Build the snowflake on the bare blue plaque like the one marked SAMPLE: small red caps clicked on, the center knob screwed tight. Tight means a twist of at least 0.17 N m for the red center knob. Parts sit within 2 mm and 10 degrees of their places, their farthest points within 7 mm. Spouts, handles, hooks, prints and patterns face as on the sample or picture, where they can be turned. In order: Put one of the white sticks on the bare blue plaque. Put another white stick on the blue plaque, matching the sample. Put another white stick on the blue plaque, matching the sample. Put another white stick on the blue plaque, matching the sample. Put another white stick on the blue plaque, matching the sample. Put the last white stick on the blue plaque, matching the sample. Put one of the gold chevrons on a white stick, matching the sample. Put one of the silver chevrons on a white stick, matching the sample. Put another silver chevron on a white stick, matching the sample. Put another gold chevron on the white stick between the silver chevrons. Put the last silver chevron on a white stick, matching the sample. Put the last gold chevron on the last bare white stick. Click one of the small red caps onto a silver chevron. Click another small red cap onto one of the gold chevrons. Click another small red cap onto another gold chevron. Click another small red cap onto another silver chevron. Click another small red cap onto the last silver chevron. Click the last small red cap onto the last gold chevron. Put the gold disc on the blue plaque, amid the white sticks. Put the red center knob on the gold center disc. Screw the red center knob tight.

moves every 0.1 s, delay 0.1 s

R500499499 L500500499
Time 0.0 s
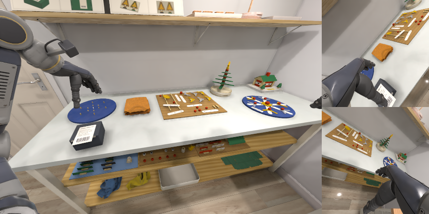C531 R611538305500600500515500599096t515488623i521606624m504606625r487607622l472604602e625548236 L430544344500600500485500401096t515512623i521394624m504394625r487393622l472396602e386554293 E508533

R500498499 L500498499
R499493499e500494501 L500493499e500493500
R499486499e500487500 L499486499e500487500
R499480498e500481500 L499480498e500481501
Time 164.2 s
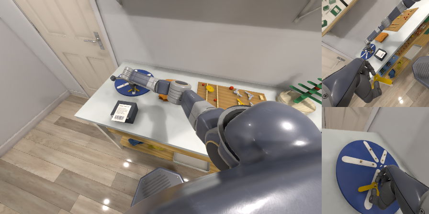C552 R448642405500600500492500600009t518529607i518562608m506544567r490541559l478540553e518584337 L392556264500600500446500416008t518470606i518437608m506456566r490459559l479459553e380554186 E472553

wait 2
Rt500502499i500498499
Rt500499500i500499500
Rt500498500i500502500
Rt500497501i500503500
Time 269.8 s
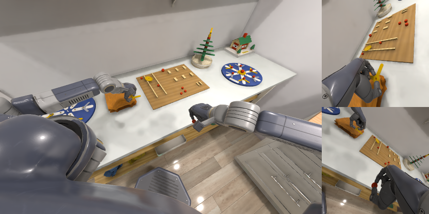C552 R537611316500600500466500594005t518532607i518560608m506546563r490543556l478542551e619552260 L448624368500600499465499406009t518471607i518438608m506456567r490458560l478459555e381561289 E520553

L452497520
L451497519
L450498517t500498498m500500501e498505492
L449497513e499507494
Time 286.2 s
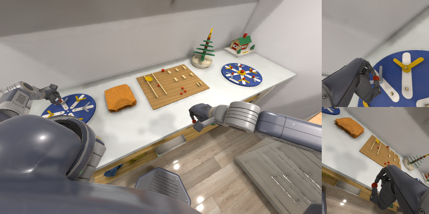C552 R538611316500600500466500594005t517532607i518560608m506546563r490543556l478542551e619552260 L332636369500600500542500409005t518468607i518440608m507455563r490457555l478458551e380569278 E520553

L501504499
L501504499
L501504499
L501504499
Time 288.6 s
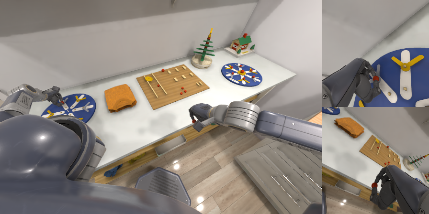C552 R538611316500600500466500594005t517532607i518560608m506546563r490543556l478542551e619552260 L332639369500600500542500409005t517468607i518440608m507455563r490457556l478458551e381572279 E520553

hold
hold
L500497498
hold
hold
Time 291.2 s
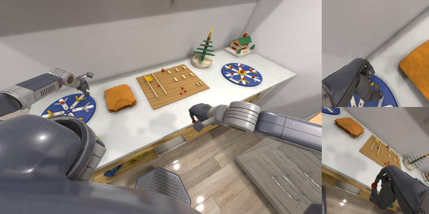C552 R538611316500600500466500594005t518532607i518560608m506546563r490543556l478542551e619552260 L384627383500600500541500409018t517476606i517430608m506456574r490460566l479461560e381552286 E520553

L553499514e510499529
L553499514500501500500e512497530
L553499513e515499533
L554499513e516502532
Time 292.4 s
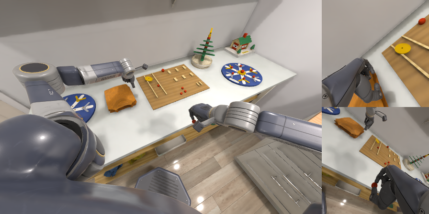C552 R537611316500600500466500594005t518532607i518560608m506546563r490543556l478542551e619552260 L454627402500600500539500408018t517476606i517430608m506456574r490460566l479461560e410555326 E520553

L553504513500501500500e543508525
L552507513e546509522
L550511513e548513519
L546512512501501500500e545514514
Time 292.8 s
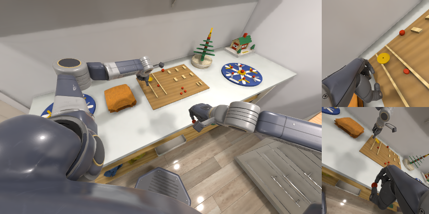C552 R537611316500600500466500594005t518532607i518560608m506546563r490543556l478542551e619552260 L477629408500600499538499408018t517476606i517430608m506456574r490460566l479461560e429559336 E520553

L539511509e539512509
L527508506e531508506
L516504503
L507501501
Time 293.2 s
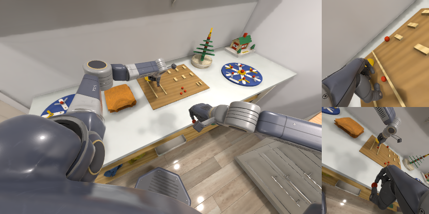C552 R537611316500600500466500594005t518532607i518560608m506546563r490543556l478542551e618552260 L491634412500600500538500407018t517476606i517430608m506456574r490460566l479461560e442562338 E520553

hold
hold
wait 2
L499500499
hold
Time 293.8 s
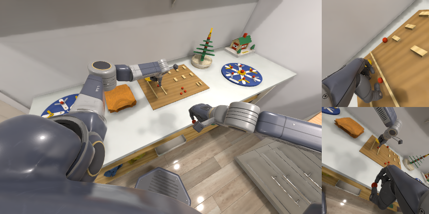C552 R537611316500600500466500594005t518532607i518560608m506546563r490543556l478542551e619552260 L493634412500600500537500407018t517476606i517430608m506456574r490460566l479461560e443562339 E520553

hold
Rt499503498 L499499499
hold
hold
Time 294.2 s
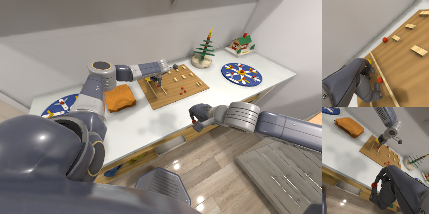C552 R537611316500600500466500594005t518532607i518560608m506546563r490543556l478542551e619552260 L492634412500600500537500407018t517476606i517430608m506456574r490460566l479461560e442563339 E520553

L499502499
L499506499
L499510499
L500512499
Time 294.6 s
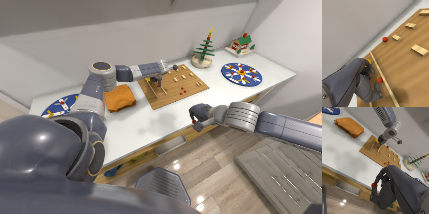C552 R537611316500600500466500594005t518532607i518560608m506546563r490543556l478542551e619552260 L492636412500600500538500407018t517476606i517430608m506456574r490460566l479461560e443564339 E520553

L500512499
L500509499
L499505499
L500503498
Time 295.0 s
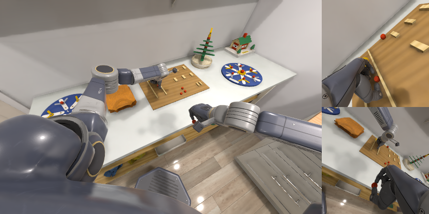C552 R537611316500600500466500594005t518532607i518560608m506546563r490543556l478542551e619552260 L492641412500600500537500407018t517476606i517430608m506456574r490460566l479461560e444567338 E520553

hold
L500500499
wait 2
Lt500496500i500504500
Lt501495500i501505500
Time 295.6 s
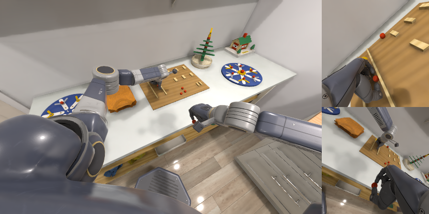C552 R537611316500600500466500594005t518532607i518560608m506546563r490543556l478542551e619552260 L492642412500600500537500407018t517476606i517430608m506456574r490460566l479461560e444567338 E520553

Li501505500
Li500505500
Lt500499500i500505500
Lt500498500i501505500
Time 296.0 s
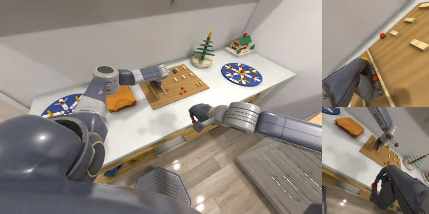C552 R537611316500600500466500594005t518532607i518560608m506546563r490543556l478542551e619552260 L492642412500600500537500407009t518471606i518437608m506456574r490460566l479461560e444567338 E520553

Lt500497500i501505500
Lt500496500i501505500
Lt500500499i500501499
Lt500498498i500503498m500500499r500500499l500500499
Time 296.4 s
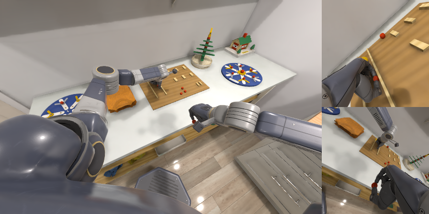C552 R537611316500600500466500594005t518532607i518560608m506546563r490543556l478542551e619552260 L492642412500600500537500407005t518469607i519441609m506456574r490460566l479461560e444567338 E520553

Lt501495497i501505496m500500497r500500497l501500497
Li501504497
Lt500495498i501506497m500500497r500500497l501499497
Li501507497m500500497r500500497
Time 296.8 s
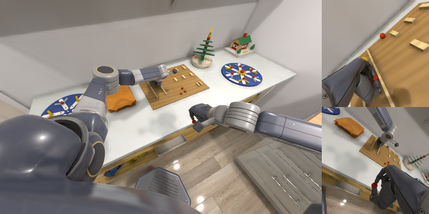C552 R537611316500600500466500594005t518532607i518560608m506546563r490543556l478542551e619552260 L492642412500600500537500407005t519468606i518440608m507456571r490460563l479461557e444567338 E520553

Lm500500497l500500498
Lm500500497r500500497l500500498
hold
Lm500500497r500499497l500499498
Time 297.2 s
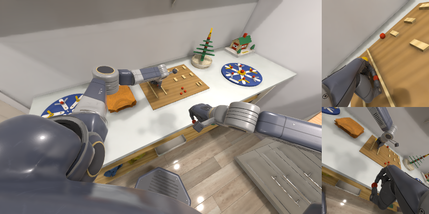C552 R537611316500600500466500594005t518532607i518560608m506546563r490543556l478542551e619552260 L492642412500600500537500407005t519468607i518440608m507456567r490460560l479460554e444567338 E520553

L499498499
L499495499m500500497r500499498l500499498
L500491499
L499487498
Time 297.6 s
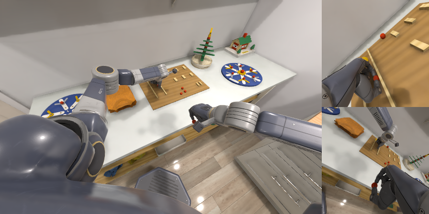C552 R537611316500600500466500594005t518532607i518560608m506546563r490543556l478542551e619552260 L492641412500600500537500407005t519468607i518440608m507456564r490459557l478459552e443566338 E520553

L494484497500499500500m500499499r500499499l500499499
L487482496500498500500e488488499
L477482493500496500500e480485497
L466481490500495500500t498496498r499498499
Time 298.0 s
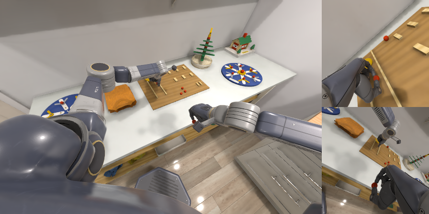C552 R537611316500600500466500594005t518532607i518560608m506546563r490543556l478542551e618552260 L488634411500600500539500408005t519468607i518440608m507455563r490458556l478458551e437561338 E520553

L457483487500494500500
L452486485500493500500
L450491485500492500500e463491486
L451494486500492500500e467491484
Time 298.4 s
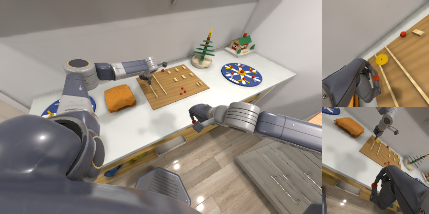C552 R537611316500600500466500594005t518532607i518560608m506546563r490543556l478542551e619552260 L470628406500600501548501412005t517468607i518440608m507455563r490457555l478458551e420557332 E520553

L452497486499492500500e468494482
L452498486499492500500e470496481
L452499485500493500500e471498480
L452500485500493500500e473498479
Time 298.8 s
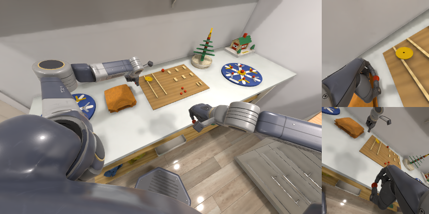C552 R537611316500600500466500594005t518532607i518560608m506546563r490543556l478542551e619552260 L448627400500600500558500419005t517468607i518440608m507455563r490457555l478458551e406554324 E520553

L452500486500492500500e476497479
L452500486500492500500e478496478
L453499486500493500500
L453498486499493501500
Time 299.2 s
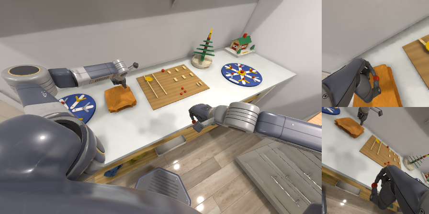C552 R537610316500600500466500594005t518532607i518560608m506546563r490543556l478542551e619551260 L427626395500600501567500426005t517468607i518440608m507455563r490457555l478458551e396552314 E520553

L453498486500492501500
L452499485500492500500e484498478
L452499485500493500500e485496477
L452499485500493500500e487497478
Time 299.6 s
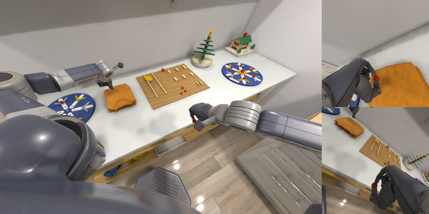C552 R537611316500600500466500594005t518532607i518560608m506546563r490543556l478542551e619552260 L406626389500600500575500434005t517468607i518440608m507455563r490457555l478458551e388552303 E520553

L453500485500492500500e489499480
L452499486500492501500e491500482
L452501486500493501500e492502483
L452503485500493500500e493503484
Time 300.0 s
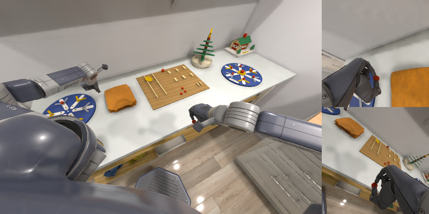C552 R537611316500600500466500594005t518532607i518560608m506546563r490543556l478542551e619552260 L385627383500600500582500443005t517468607i518440608m507455563r490457555l478458551e384552294 E520553

L452507485500492500500e494505485
L453511485501492500500e495511489
L457513487501493500500e496512492
L463513488500494501500e498511495
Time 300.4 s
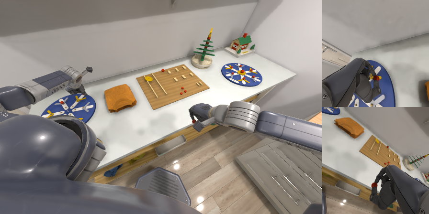C552 R538611316500600500466500594005t518532607i518560608m506546563r490543556l478542551e619552260 L364631377501600500588500453005t517468607i518440608m507455563r490457555l478458551e381556289 E520553

L474510491500496501500e499507498
L485506494500498501500
L493501497
L499499499500499500500
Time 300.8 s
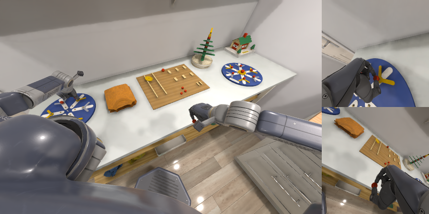C552 R538610316500600500466500594005t518532607i518560608m506546563r490543556l478542551e619552260 L354635374500600500590500457005t517468607i518440608m507455563r490457555l478458551e381557288 E520553

L501499499
hold
hold
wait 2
L502498499
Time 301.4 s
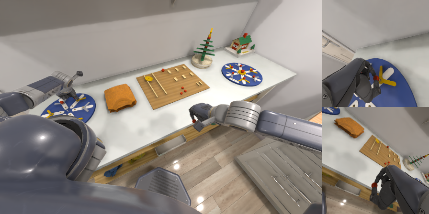C552 R538610316500600500466500594005t518532607i518560608m506546563r490543556l478542551e619552260 L354635374500600500591500458005t517468607i518440608m507455563r490457555l478458551e381557288 E520553

hold
hold
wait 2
L500500499
L500501500
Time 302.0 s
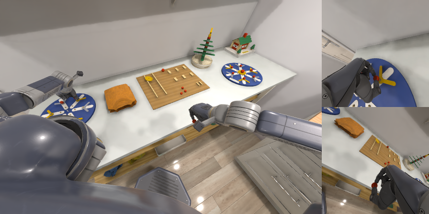C552 R538610316500600500466500594005t518532607i518560608m506546563r490543556l478542551e619552260 L354635374500600500591500458005t517468607i518440608m507455563r490457555l478458551e381557288 E520553

L501502500
L501503499t500496497
L500504499501500500500
L500504499
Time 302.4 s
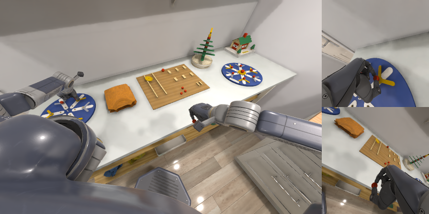C552 R538610316500600500466500594005t518532607i518560608m506546563r490543556l478542551e619552260 L354637375500600500591500458005t517468607i518440608m507455563r490457555l478458551e381558288 E520553

L500504498
L500504498
hold
L501502500t500497498i501506497
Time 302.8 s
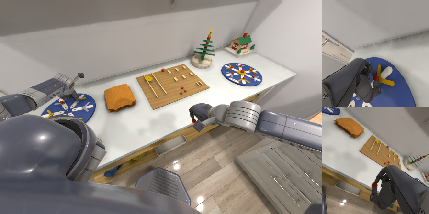C552 R538610316500600500466500594005t518532607i518560608m506546563r490543556l478542551e619552260 L354638375500600500591500458005t518468607i518440608m507455563r490457555l478458551e381560289 E520553

Lt500498498i501504498m500500501r500500501l501501501
L501499499t500499499m500500502r500501502l501501502
Lm500501503r500501503
Lt500498499i501505498m500501503r500501503l501501502
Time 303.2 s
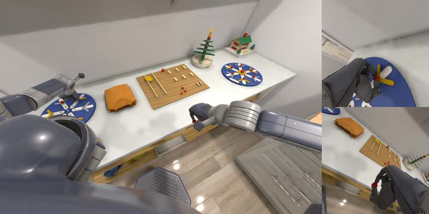C552 R538610316500600500466500594005t518532607i518560608m506546563r490543556l478542551e619552260 L354639375500600500591500458005t518468607i518440608m507456565r490458558l478459552e381560289 E520553

Lt500495497i501507496m500500501r500500501
L501500499t500493496i501509495m500499499r500500499l500500499
L501502499m500499498r500499498
L500505499i502510495m500500498r500499498
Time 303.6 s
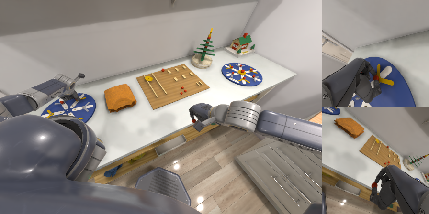C552 R538610316500600500466500594005t518532607i518560608m506546563r490543556l478542551e619552260 L354639375500600501591500458005t518468607i518440608m507455565r490458558l478459552e381560289 E520553

L500507498t500491495i502512494m500500498l500499499
L501509498t500489495i502513494r500500499
L501509499t500487494i503515493
L501508499t500486492i503516491
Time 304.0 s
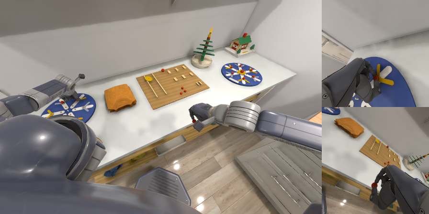C552 R537611317500600500466500594005t518532607i518560608m506546563r490543556l478542551e618552261 L353639376499600501591501458005t518468606i518440608m507455563r490457557l478458551e381561289 E520553

L501504499t501484491i504517490
L501500499t501483491i504518489
L501498499
L501496499r500499499
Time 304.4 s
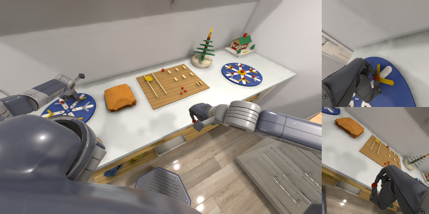C552 R538610316500600500466500594005t518532607i518560608m506546563r490543556l478542551e619552260 L354639375500600501591500458005t518468607i518441608m507455563r490457556l478458551e381560288 E520553

L501495498
Lt500487493i503514492m500500499l500500499
L500496499t500486492i503515491
Lt501484491i504516490
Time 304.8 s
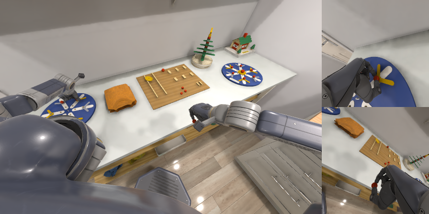C552 R538610316500600500466500594005t518532607i518560608m506546563r490543556l478542551e619552259 L354638375500600500591500458005t518468607i518441609m507455562r490457556l478458551e381560288 E520553

Lt501483489i504518488
Lt501486493i503514492
L501499498t500495498i501505498e501496503
L501500498t500501500i500499500e501497503
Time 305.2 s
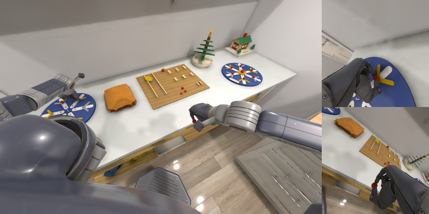C552 R538611316500600500466500594005t518532607i518560608m506546563r490543556l478542551e619552259 L354639375500600500591500458005t518468608i518441609m507455562r490457556l478458550e382560288 E520553

Lt500503500i500497500e501499502
Lt500504501i500496500
L500498499t500505500i500496500
L500496499t499506499i499491499m500501505r500502504l501502502
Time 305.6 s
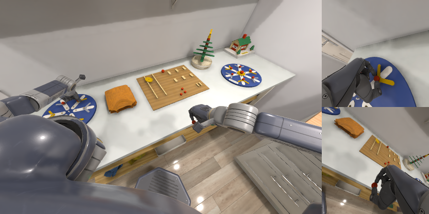C552 R538613316500600500466500594005t518532607i518560608m506546563r490543556l478542551e619553260 L354641375500600501591500458011t518472608i518437609m507455562r490457556l478458550e382561289 E520553

L500491499t499504499i499493499m500501506l501502505
L502487498m500500506r500502507l501501504
L507485499500501500500t500500499m500500506r500501504l501501506
L513484500500502500500m500500506r500500503
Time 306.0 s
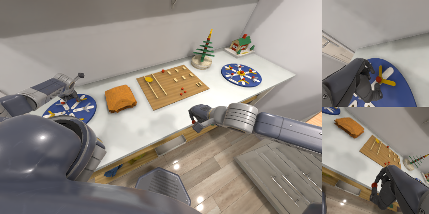C552 R538613316500600500466500594005t518532607i518560608m506546563r490543556l478542551e619553260 L355636375500600500591500458018t517476607i517430608m507456570r490459562l479461556e381559288 E520553

L525485501500503500500r500500502
L537486502500504500500r500500502l500500502e501490502
L547488504500505500500r500500502e503489508
L552490504500506500500e504490510
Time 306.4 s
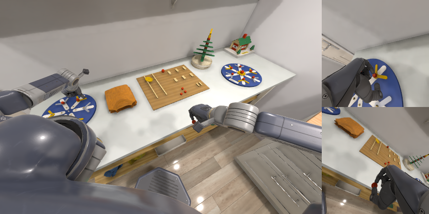C552 R538611316500600500466500594005t518532607i518560608m506546563r490543556l478542551e619552260 L370629376500600501588501452018t517476606i517430608m507456574r490459565l479461559e381553288 E520553

L554492504500506500500r500501501e505493513
L553494504500506499500e506495515
L552497504500506499500e508498519
L552499504500505500500e508501519
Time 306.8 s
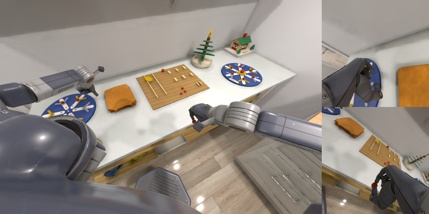C552 R538611316500600500466500594005t518532607i518560608m506546563r490543556l478542551e619552260 L392627378500600501583500445018t517476606i517430608m507456574r490460566l479461560e384550294 E520553

L552499504500505500500e511502523
L551499503499506500500e513501525
L551499503499506500500e514502525
L551499504500506499500e516502526
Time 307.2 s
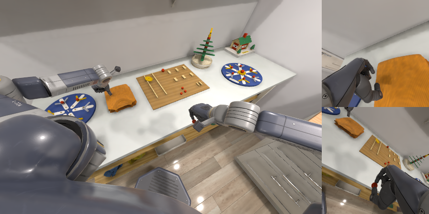C552 R538611316500600500466500594005t518532607i518560608m506546563r490543556l478542551e619552260 L415627380500600500578500438018t517476606i517430608m507456574r490460566l479461560e389551304 E520553

L551499504500506499500
L551499503500506500500
L552500503500506500500e525505529
L551499504500505500500e526504528
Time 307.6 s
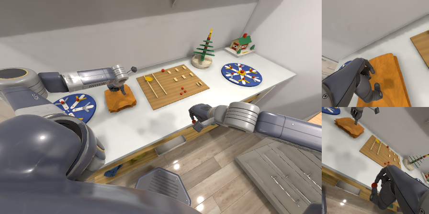C552 R537611316500600500466500594005t518532607i518560608m506546563r490543556l478542551e619552260 L437627382500600500572500431018t517476606i517430608m507456574r490460566l479461560e398552316 E520553

L551499504500505500500e528504527
L551499504500506500500e532504527
L551500503500506500500e532505524
L551499504501506499500e533505522
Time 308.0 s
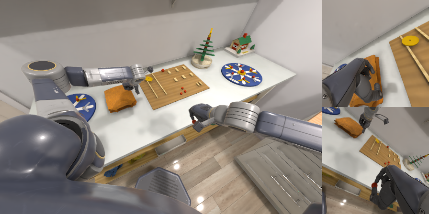C552 R537611316500600500466500594005t518532607i518560608m506546563r490543556l478542551e619552260 L459626384500600500566500425018t517476606i517430608m507456574r490460566l479461560e411554327 E520553

L550499504501506500500e536505521
L550498504500506500500e538504519
L551500503500505500500e540506518
L551499503500505500500e541505515
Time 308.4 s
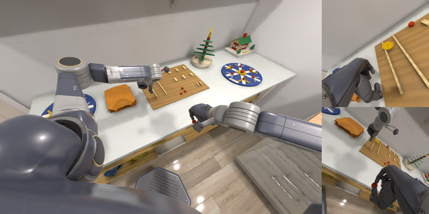C552 R537611316500600500466500594005t518532607i518560608m506546563r490543556l478542551e619552260 L481627386500600500560500420018t517476606i517430608m507456574r490460566l479461560e427556335 E520553

L551499504500506500500e543505512
L550500504500506499500e542505509
L551502503501506499500e545506507
L551505503501506500500e545508503
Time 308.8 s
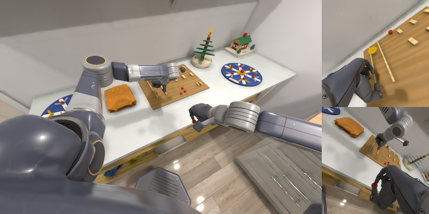C552 R537611316500600500466500594005t518532607i518560608m506546563r490543556l478542551e619552260 L504627388500600500553500415018t517476606i517430608m507456574r490460566l479461560e445558339 E520553

L551509504500506500500e547511500
L551511504500506500500e548511496
L547513503501505500500e546512493
L540510503501504499500e542509492
